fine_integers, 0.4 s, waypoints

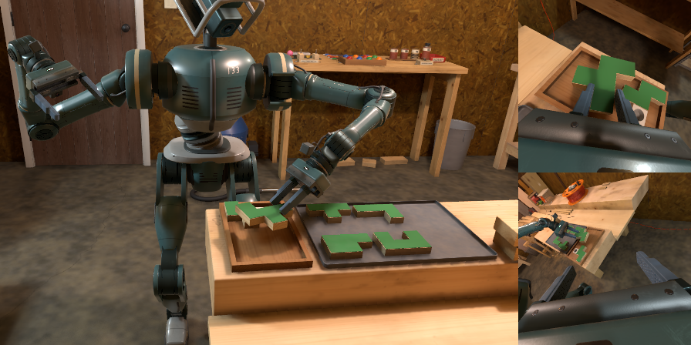R 343 -338 299, 56 65 -51, 65 -73 -21, 110. L 498 141 93, 24 -73 -64, -95 -32 0, 38. Base. Camera 1476 -99 602, -90 17 -39, 16 99 5
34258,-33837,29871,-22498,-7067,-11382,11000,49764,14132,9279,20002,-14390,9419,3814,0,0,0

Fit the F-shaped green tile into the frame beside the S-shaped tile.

34257,-33837,29866,-22494,-7062,-11380,11000,48865,11376,7489,17542,-16618,8262,2906,4,-2,0
